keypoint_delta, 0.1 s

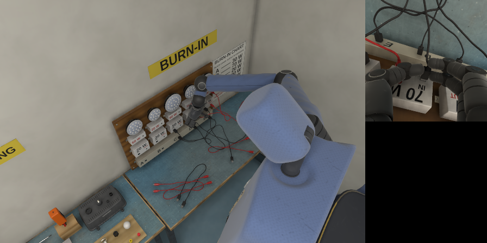R -33 1265 1166, -16 96 24, -60 10 -80, 7, tips 0 -15 159, 15 12 159, -15 16 162. Base. Camera 1424, -6 73 68, 100 8 0

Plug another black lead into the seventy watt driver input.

R497500501497500495505498506t500515490i500492496m500484491 B500500500
